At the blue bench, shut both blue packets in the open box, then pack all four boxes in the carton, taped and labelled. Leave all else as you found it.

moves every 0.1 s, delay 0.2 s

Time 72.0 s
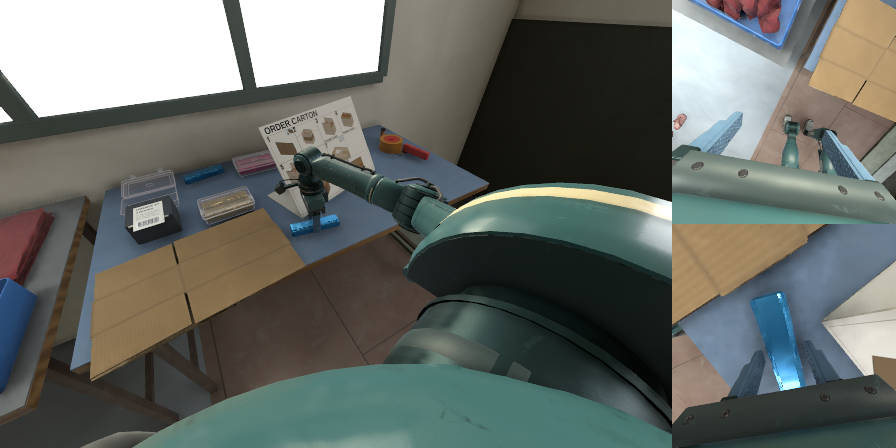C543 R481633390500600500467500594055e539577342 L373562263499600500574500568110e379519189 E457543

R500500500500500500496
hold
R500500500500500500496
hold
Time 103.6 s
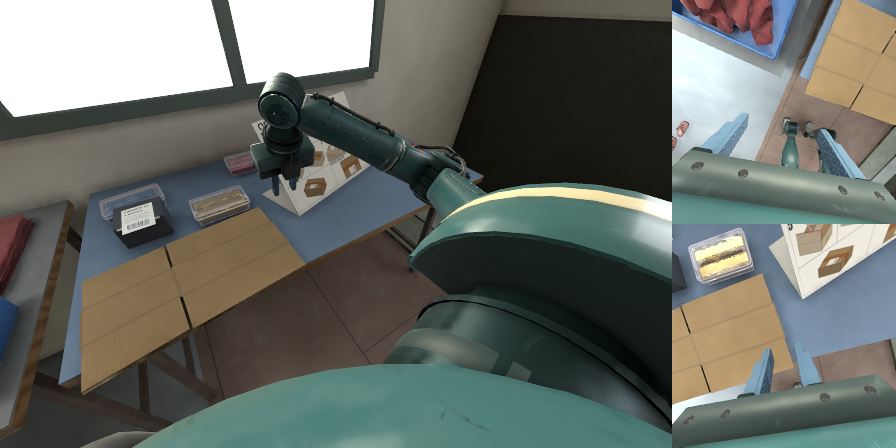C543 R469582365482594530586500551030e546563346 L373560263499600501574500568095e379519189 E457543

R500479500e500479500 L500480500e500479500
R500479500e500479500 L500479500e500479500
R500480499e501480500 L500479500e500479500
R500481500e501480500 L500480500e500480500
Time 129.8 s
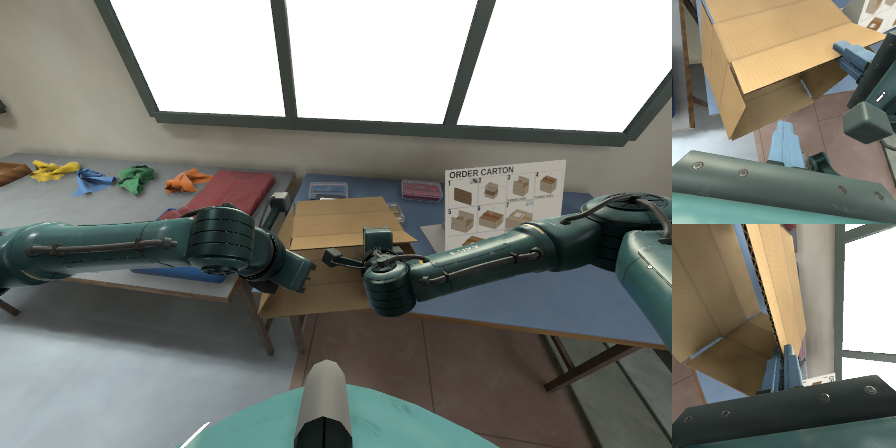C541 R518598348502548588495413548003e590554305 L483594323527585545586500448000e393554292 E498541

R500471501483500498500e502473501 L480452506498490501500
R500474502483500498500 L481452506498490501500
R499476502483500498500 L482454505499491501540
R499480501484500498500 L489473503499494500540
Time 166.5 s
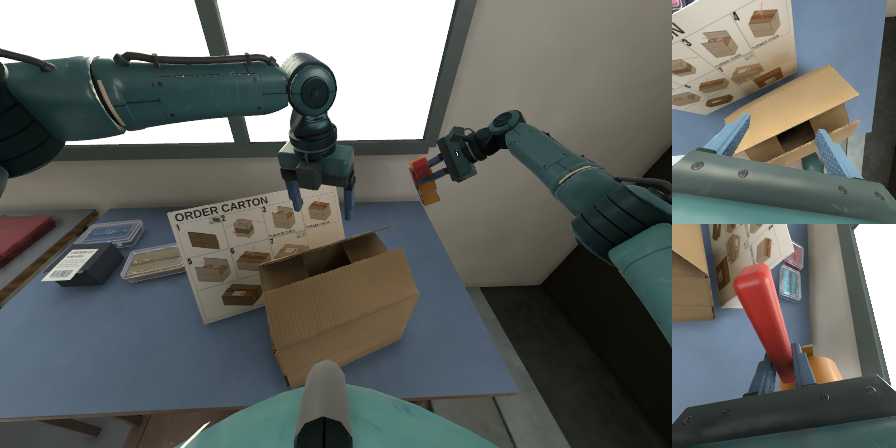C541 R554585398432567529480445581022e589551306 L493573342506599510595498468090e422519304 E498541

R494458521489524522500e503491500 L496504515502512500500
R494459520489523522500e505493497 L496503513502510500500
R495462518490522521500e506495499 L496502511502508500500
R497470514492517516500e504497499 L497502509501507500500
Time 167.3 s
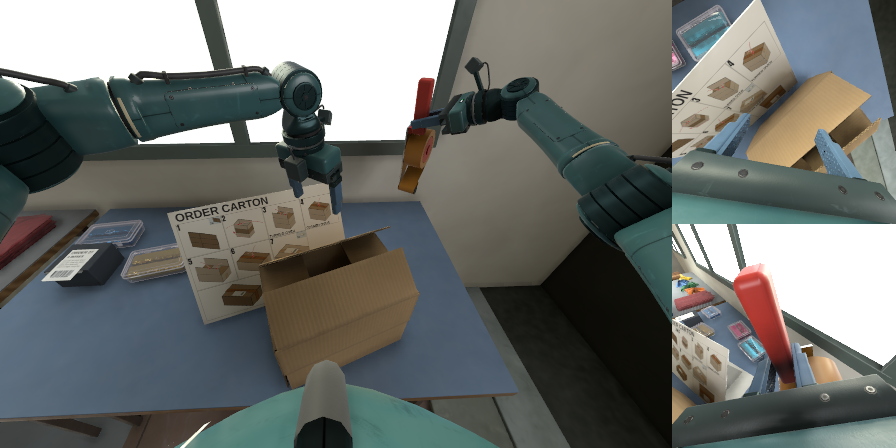C541 R549554413428538558557485581022e588545307 L490576354509599512581500441090e422524305 E498541

hold
hold
hold
R500499499
R499499498501501499500
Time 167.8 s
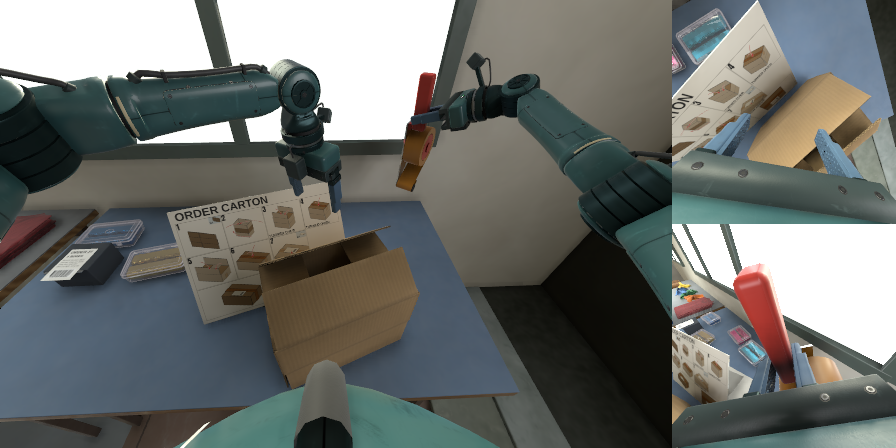C541 R549553414428537559558487580022e588545307 L489576354510599512581500441090e422524305 E498541

hold
R500499499501500500500
hold
hold
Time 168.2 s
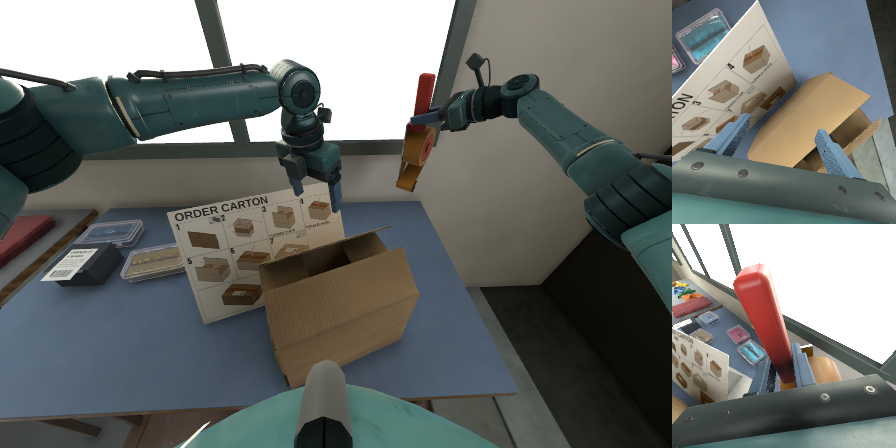C541 R549553413429537559559486579022e589545306 L489576354510599512581500441090e422524305 E498541

B499501499
B498504496
B495508491
B493512487
B490517483
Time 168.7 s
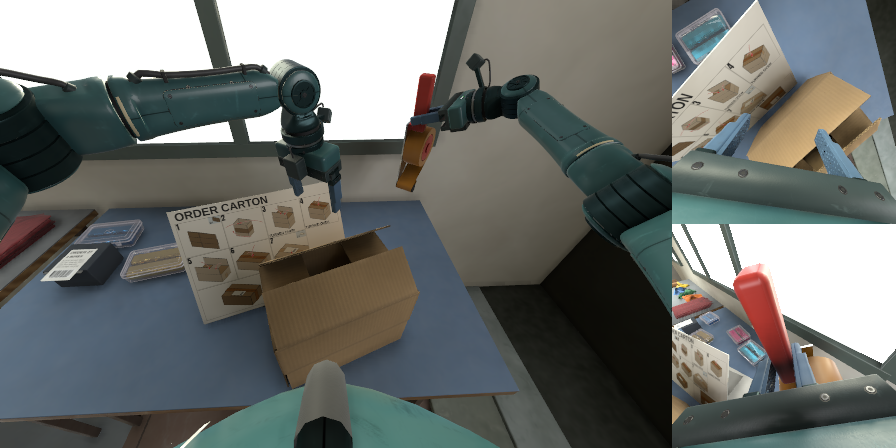C541 R549553413429537559559486580022e589545306 L489576354510599512581500441090e421524305 E498541

B488521479
B486525475
B485528472
B483530469
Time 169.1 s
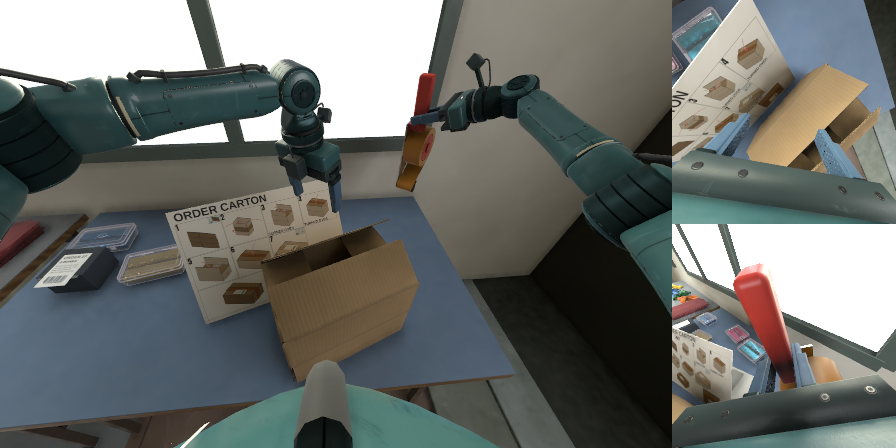C541 R549553413429537559559486580022e589545306 L489576354510599512581500441090e421524305 E498541

B482532466
B480535464
B480537463
B479538462
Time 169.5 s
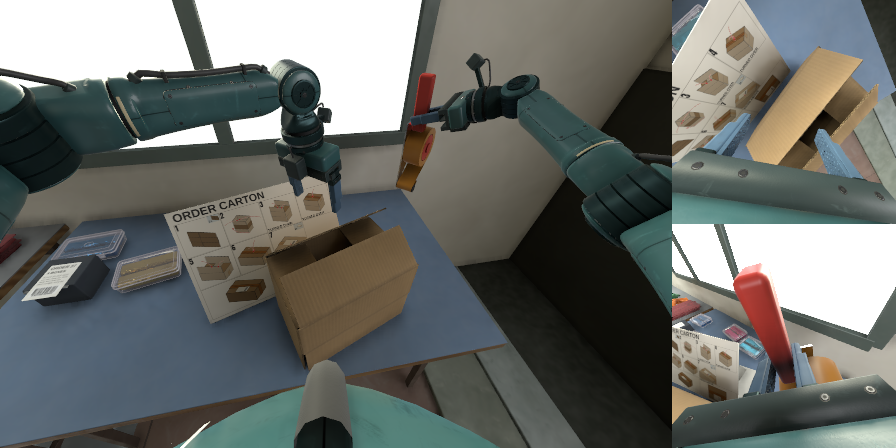C541 R549553413429537559559486580022e589545306 L489576354510599512581500441090e421524305 E498541

B479538461
B479538461
B480537461
B480536463
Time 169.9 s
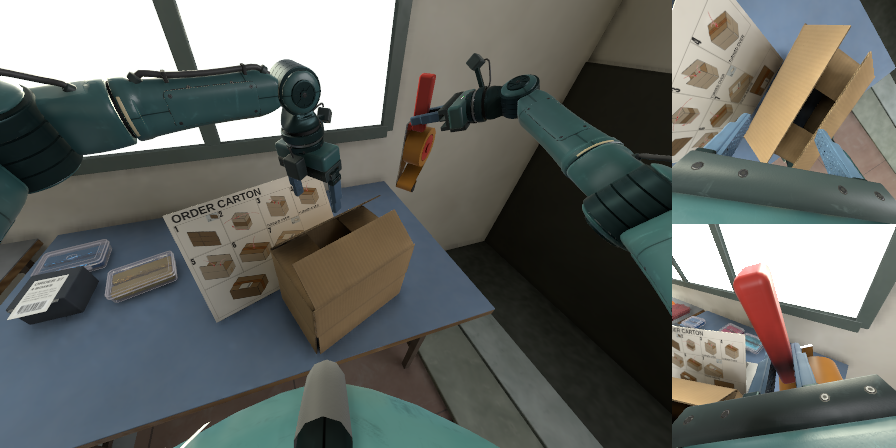C541 R549553413429537559559486580022e589545306 L489576354510599512581500441090e422524305 E498541

B481535465
B482533467
B483530469
B485527472
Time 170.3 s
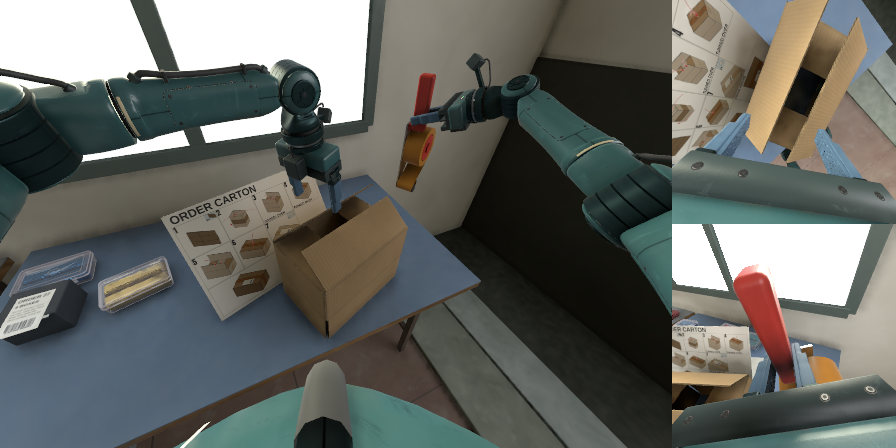C541 R549553413429537559559486580022e589545306 L489576354510599512581500441090e422524305 E498541

B486524475
B488520479
B491516483
B493512488
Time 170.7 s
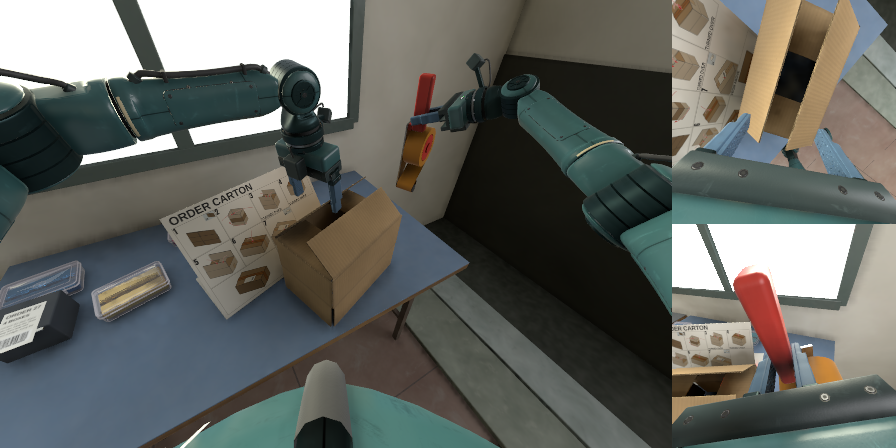C541 R549553413429537559559486580022e589545306 L489576354510599513581500441090e422524305 E498541

L500500500 B495508492
hold
hold
hold
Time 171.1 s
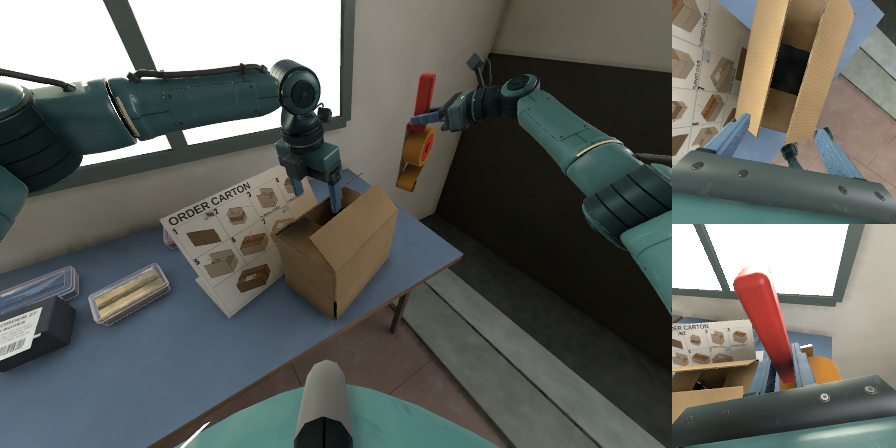C541 R549553413429537559559486580022e590545306 L489576354510599512581500441090e422524305 E498541

hold
hold
hold
hold
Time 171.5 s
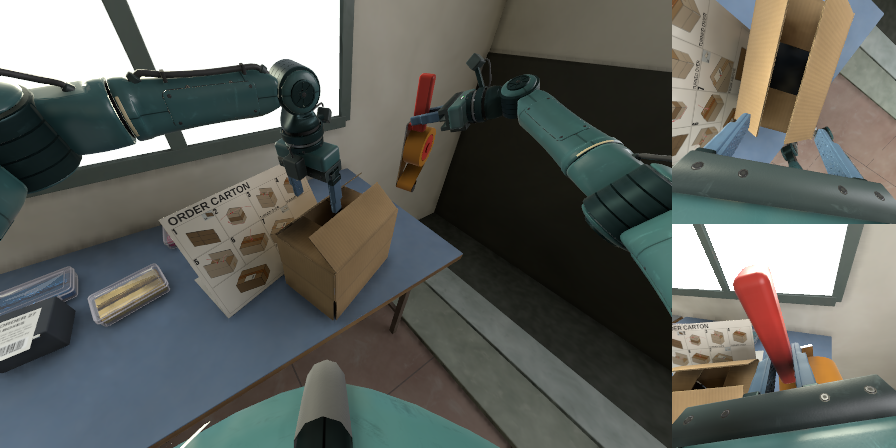C541 R549553413429537559559486580022e589545306 L489576354510599512581500441090e421524305 E498541

R489499499
R476499499
R464499499
R459499500
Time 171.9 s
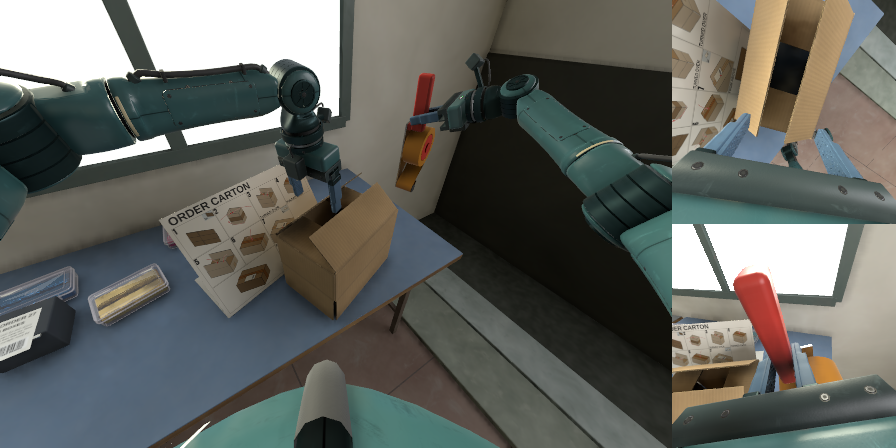C541 R547553413429537559559486580022e589546306 L489575354510599512581500441090e421524305 E498541

R464499499
R475499499
R488499499
hold
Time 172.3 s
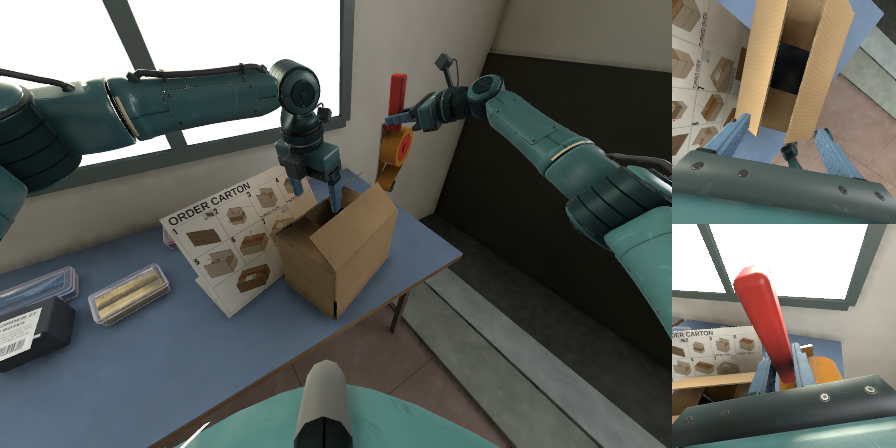C541 R531553413429537559559486580022e586547308 L489576354510599512581500441090e422524305 E498541

hold
L500514501
L500528503500501500500
L500534504
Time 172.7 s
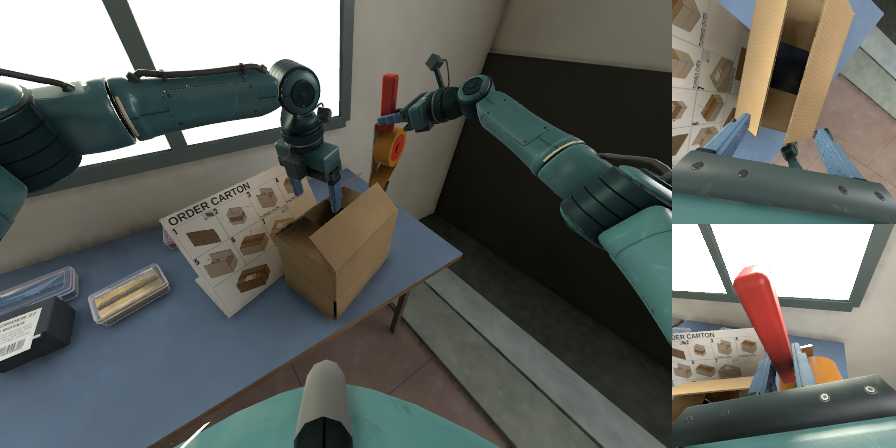C541 R528553413429537559559486580022e585547308 L489575354510599512581500441090e421524305 E498541

R500498500 L500533504
L500533504500501500500
L500532503e504513503
L499528502
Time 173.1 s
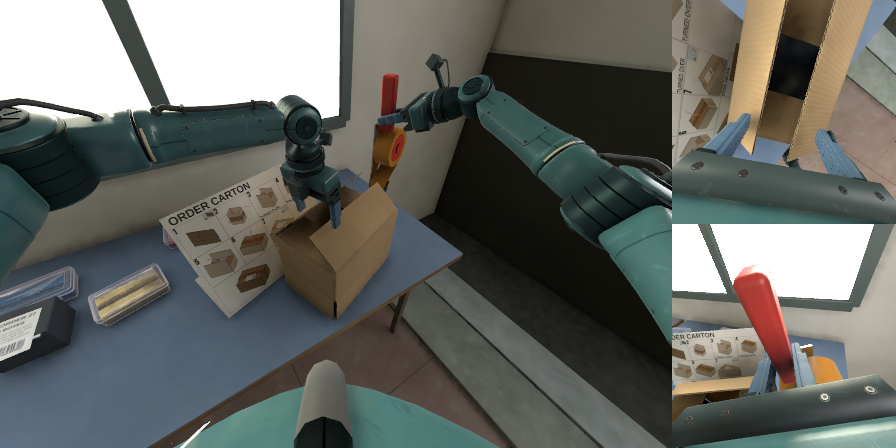C541 R528553413429537559559486580022e585547308 L489587355510599512580500440090e422531307 E498541

L499523501
L499521500500500500500
L500519500
L500514500
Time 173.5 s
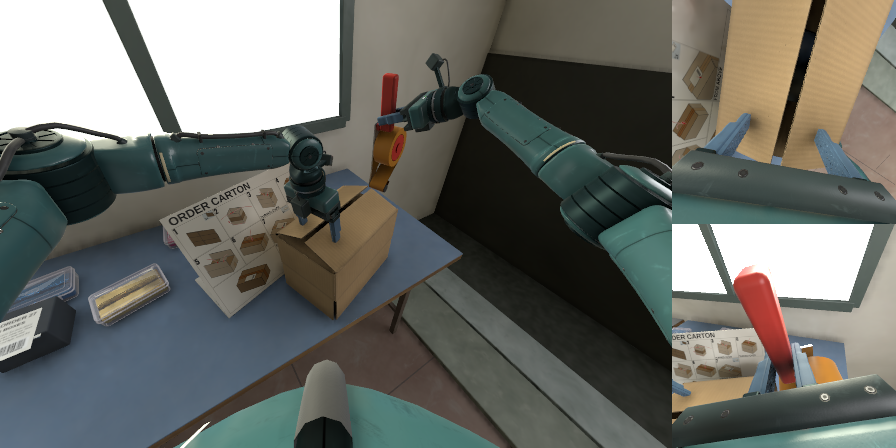C541 R528553413429537559559486580022e585547308 L489600357510599512580500439090e423536308 E498541

L499508500
hold
hold
R498511498500501500500
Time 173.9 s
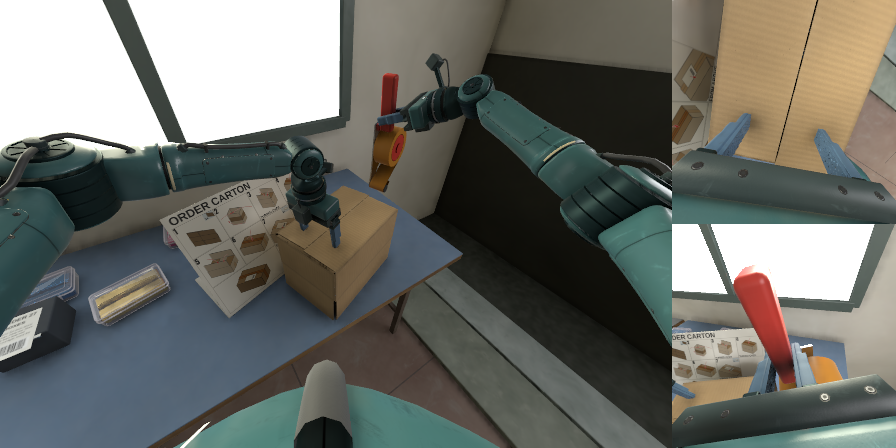C541 R528553413429537559559486580022e585547309 L490604357510599512580500439089e423538308 E498541

R496523497e509509494
R497528496500502500500e510513494
R497525496501502500500e508513496
R495521494
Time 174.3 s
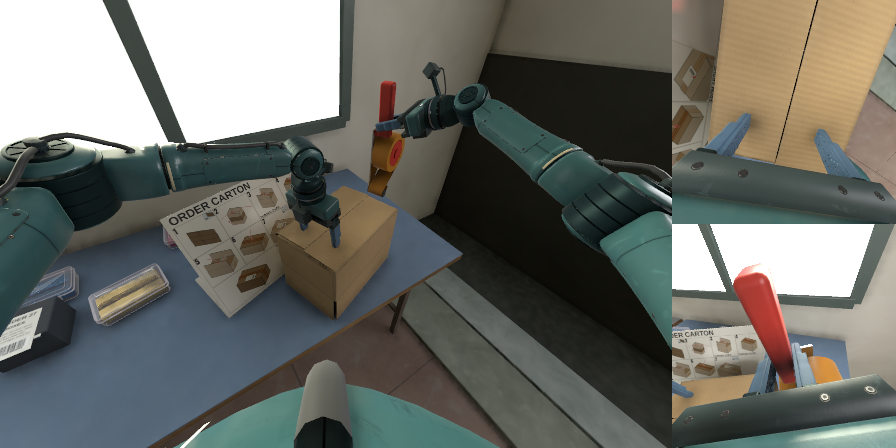C541 R527557413429537560559486579022e586549308 L490604357510599513580500439089e423538308 E498541

R494516493
R494508493
R494503493500500500500
R494500493
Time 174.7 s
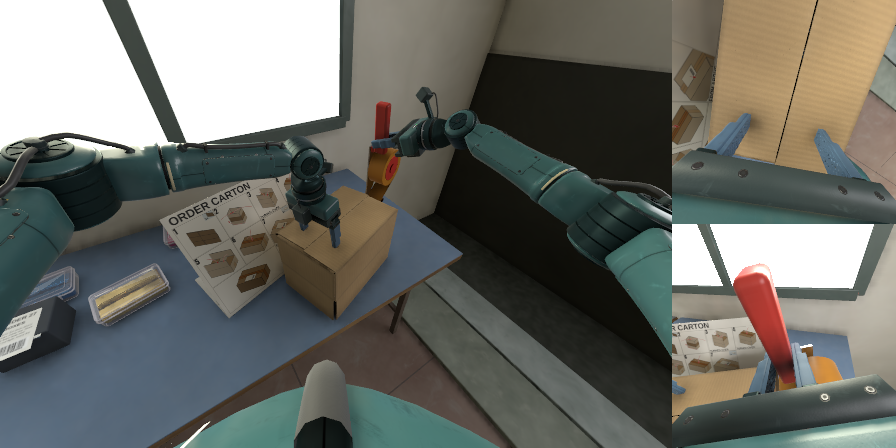C541 R525568410430536562561486578022e590554305 L490604357510599512580500439089e423538308 E498541

R494500493
R495499495
hold
hold
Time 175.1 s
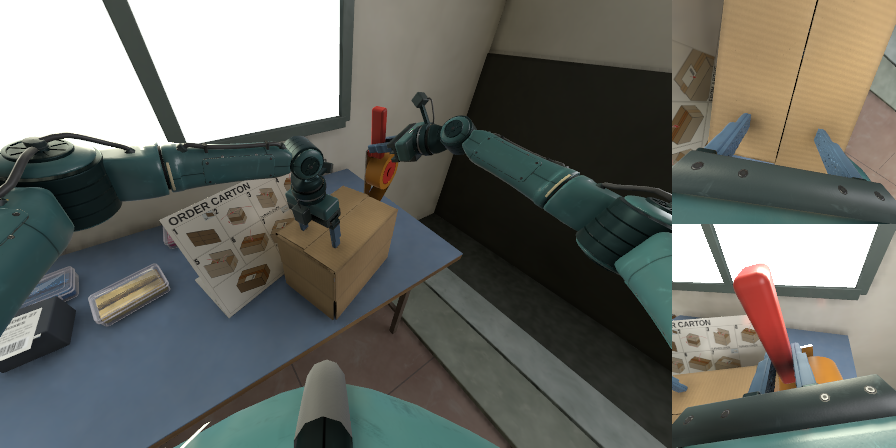C541 R523569407431536563561483577022e592554304 L489604357510599512580500439089e423538308 E498541

R496493496498500502500
R494487494499500501500
R493485493500499500500
R492486492500499500500
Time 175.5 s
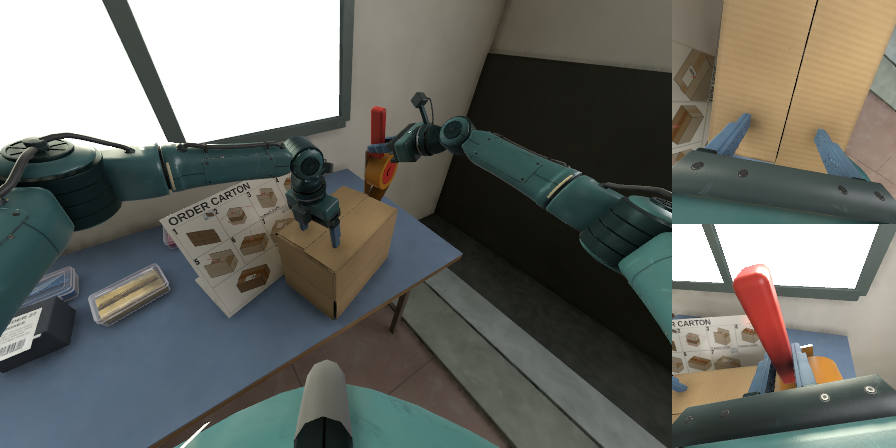C541 R522568406432536563562482577022e593554304 L489604357509599512579500439089e423538308 E498541

R492485492501499500500
R492486491501499500500
R491488491501499499500
R490490490502499499500
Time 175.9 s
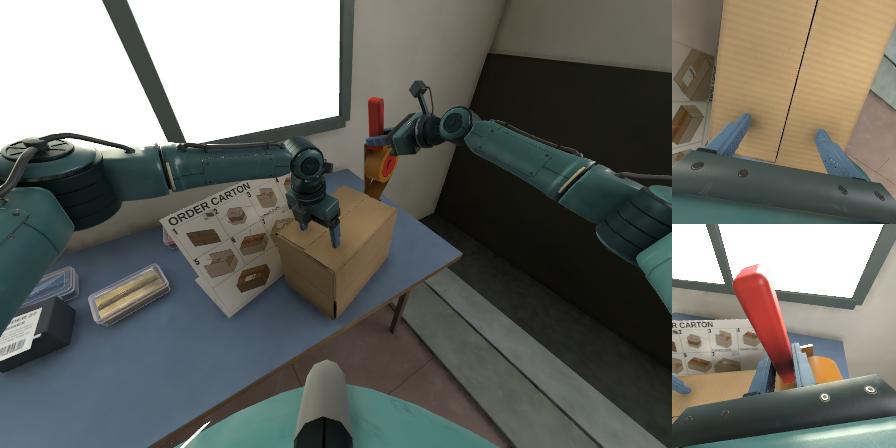C541 R520562404433536565561476576022e595550303 L489604357510599512579500439089e423538308 E498541

R490493489502499498500
R490495489502499498500e505489497
R489496489502499498500
R490499489502499498500
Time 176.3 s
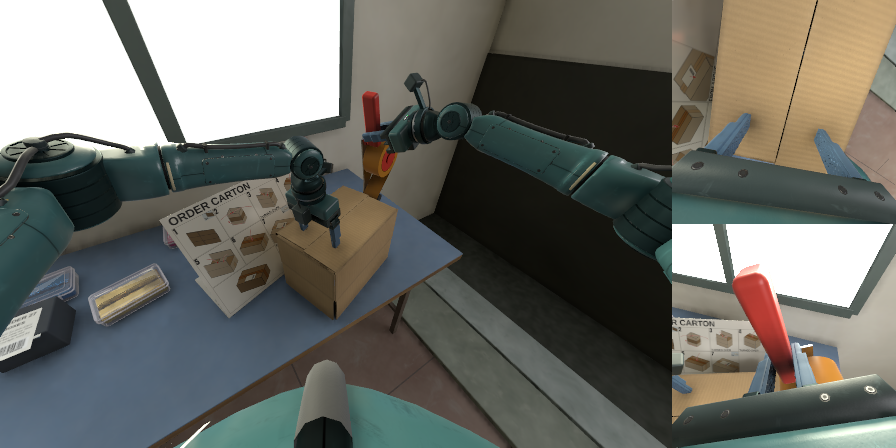C541 R518558400435535568559467574022e597546302 L489604357510599512579500439089e423538308 E498541

R490500489502500498500
R490500488502500499500
R488501486501499500500
R487502485500499500500
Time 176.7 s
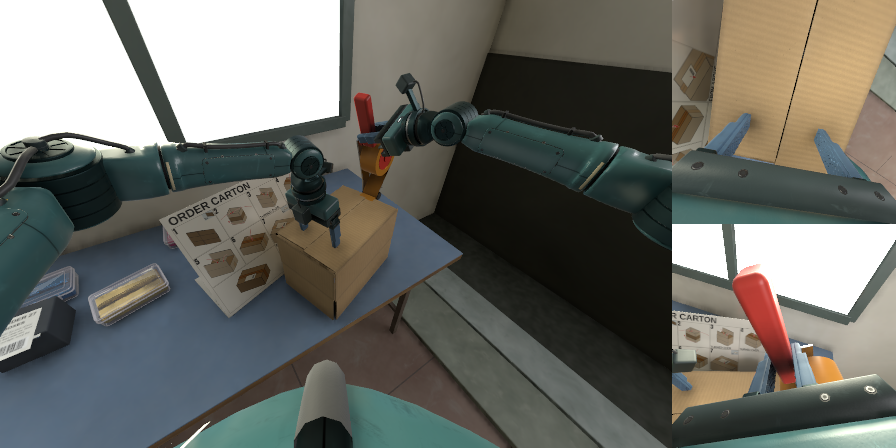C541 R514556396437534570557459571022e599542301 L489603357510599512580500439089e423538308 E498541

R485503483499499500500
R484505481498499500500
R484506482498500500500
R487506485499500500500
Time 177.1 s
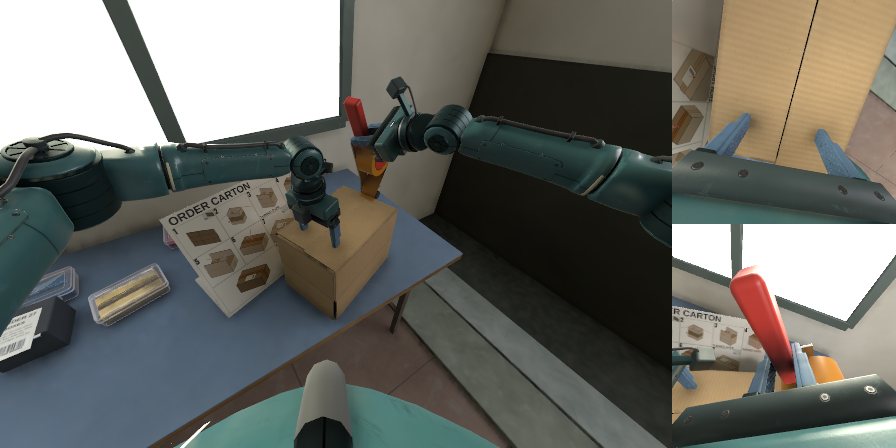C541 R510556390438532572555453569023e600542300 L489604357510599512579500439090e423538308 E498541

R492506491499500500500
hold
R500505500
R500505501
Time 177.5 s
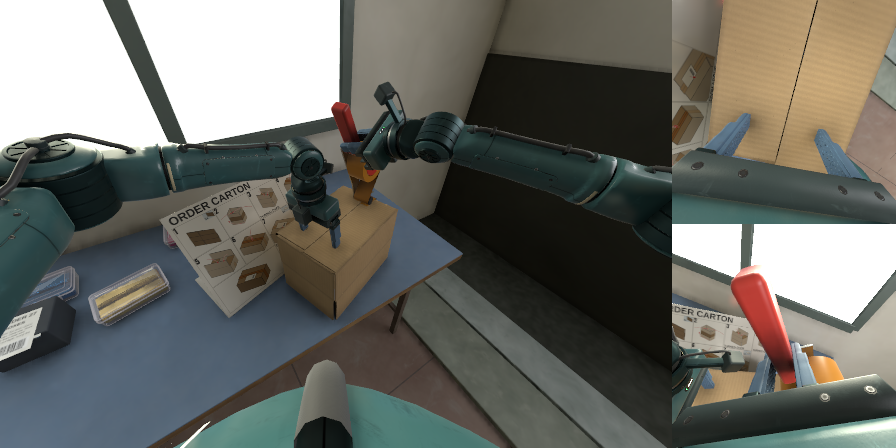C541 R504556384438531572554451568022e600545301 L490604358509599513579500439090e423538308 E498541

L500502500500501500500
L500492502500503500500
L500483505499508500490
L496482510500520499500
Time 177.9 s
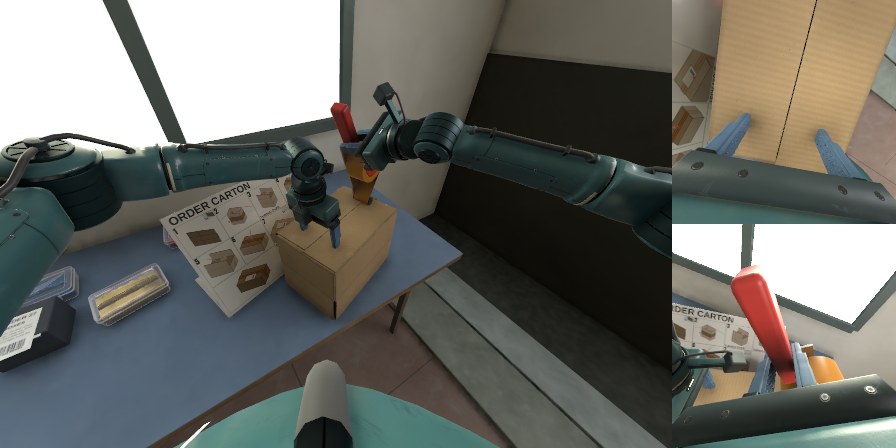C541 R504556384438531572554451568022e600545301 L490604357509599513579501438090e423538308 E498541

L491490513500532499500
L487497515500536499500e499504500
L486500515500538499500e501504500
L486500514500539500500
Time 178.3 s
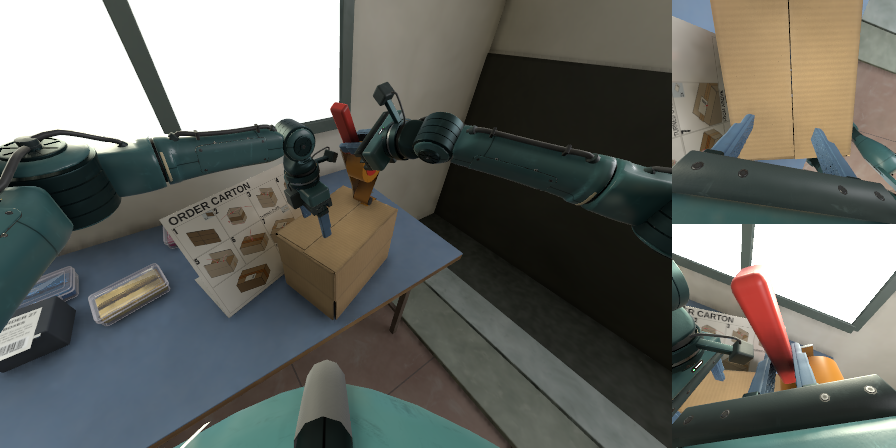C541 R504556384438531572554451568022e600545301 L487598362514599508552500415080e423538308 E498541

L486501514500539500500
L487502514501539499500
L487503514501537499500
L490508510500528500500
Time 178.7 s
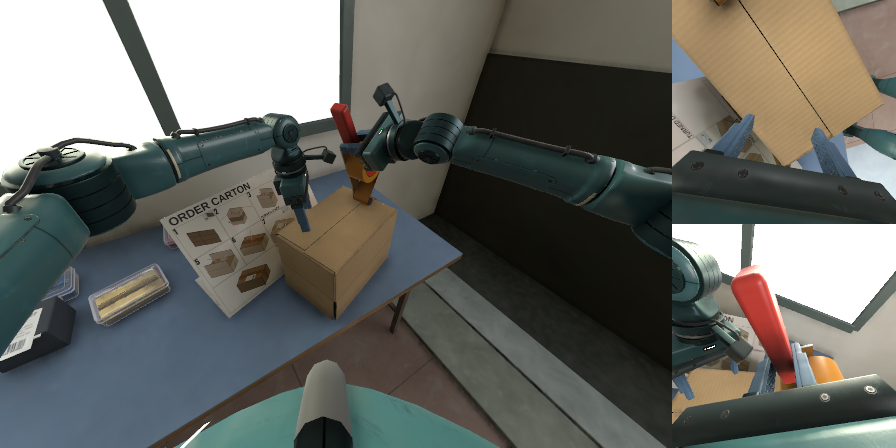C541 R504556384438531572554451568022e600545300 L481598368517599499496499400080e425541309 E498541

L493515506500517500500
L497517503501508500500
L499516501
L500510501
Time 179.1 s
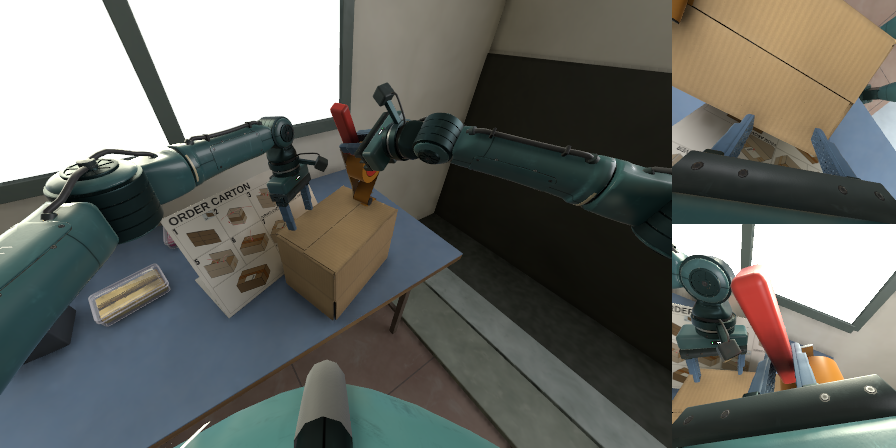C541 R504556384438531572554451568022e600545300 L477602372516598493461500408080e432545310 E498541

hold
hold
R492506492499500499500
R484507481501500498500
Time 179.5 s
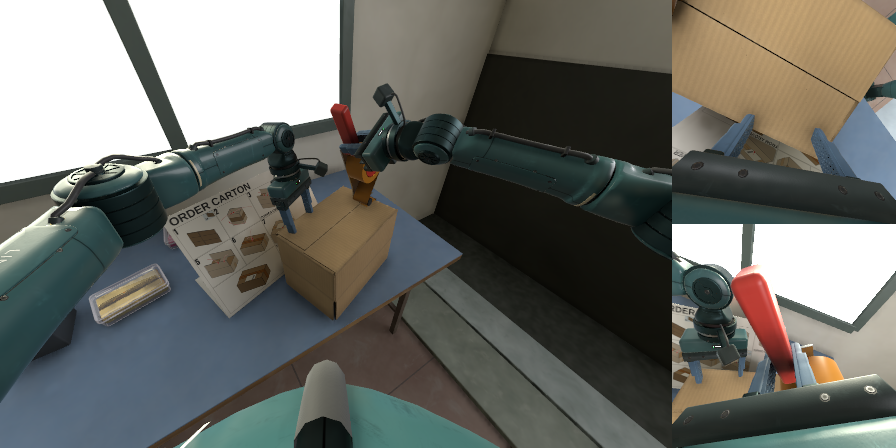C541 R504556384438531572554451568022e600545301 L477604372516598493460500408080e432546310 E498541

R480508477501500498500
R481507478501500499500
R481507477500500499500e492508504
R480507477500500499500e491506505
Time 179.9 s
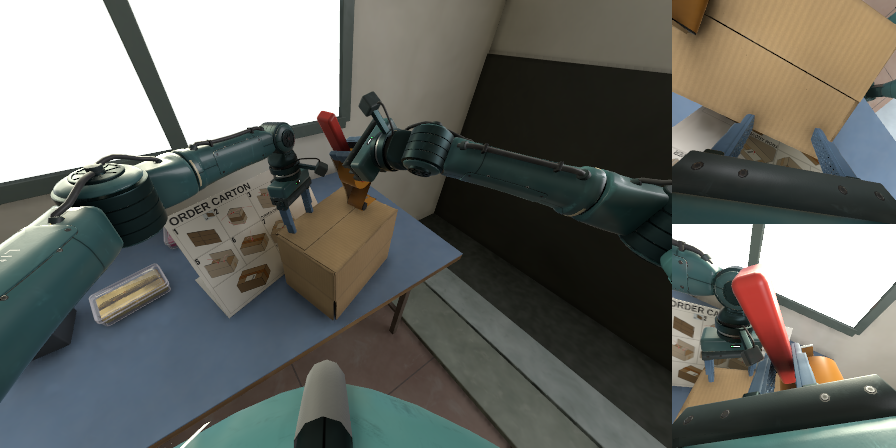C541 R498557375439530573553447566022e599548301 L477604372516598493460500408080e432546310 E498541

R480508478501500498500e490507506 Le500500499
R480507478501500498500e488507506
R480507477500500499500e488507506
R481506477500500499500
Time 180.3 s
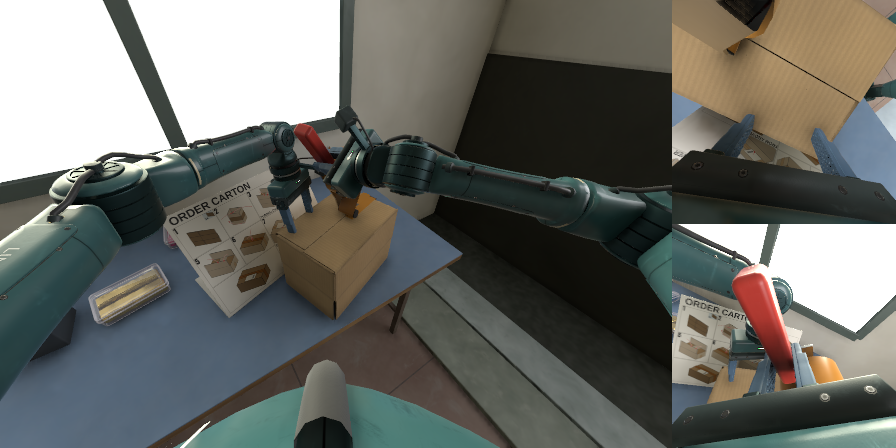C541 R489558365440529575551442563022e595551303 L477604372516598493460500408080e432546310 E498541

R480507477501500498500
R480507478501500498500
R480506478501500498500
R481506477500500499500
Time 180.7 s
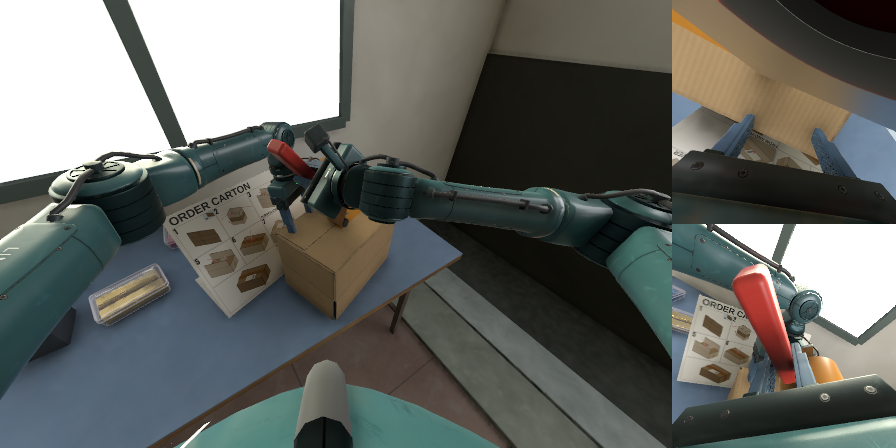C541 R482559355441528576549438561022e589554306 L477604372516599493460500408080e432545310 E498541

R481506477501499499500
R480506478501499498500e478502507
R480506478500500498500e475501507
R480506477501500499500e474502506
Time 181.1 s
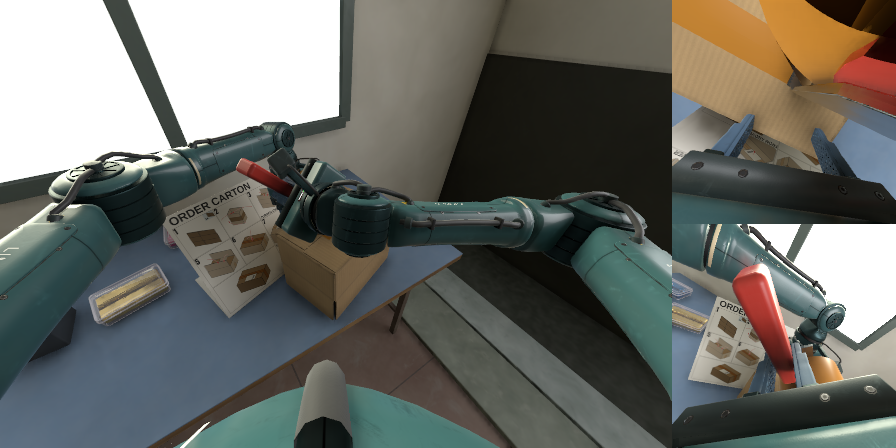C541 R472561343442526577546433558022e580556309 L477604372516599493460500408080e432545310 E498541

R480506477501500499500e473504505
R481505478500500499500
R482505480500499499500
R483504481500499499500
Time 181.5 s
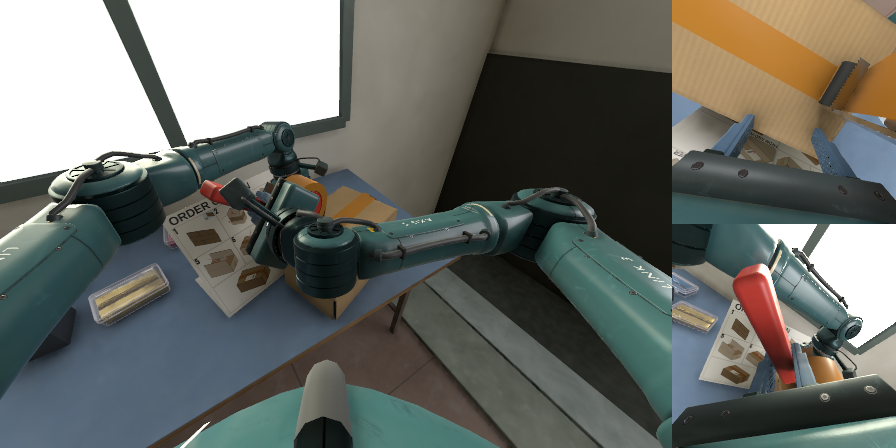C541 R465562334444525579544429554022e568556312 L477604372516599493460500408080e432545310 E498541

R486503484500500500500
R488503487500500500500
R490504490
R493505493500500500500
